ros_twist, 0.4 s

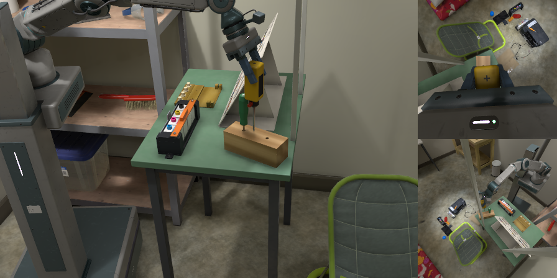R -196 -747 286, -23 -39 -89, -86 51 0, 42. Base. Camera -1382 -698 856, 84 7 -54, 4 -100 -6

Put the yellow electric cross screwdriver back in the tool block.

twist: {linear: {x: 0.022, y: -0.076, z: -0.040}, angular: {x: -0.01, y: 0.01, z: -0.11}}
gripper: {position: 0.032}
cmd_vel: {linear: {x: 0.000, y: 0.000}, angular: {z: 0.000}}
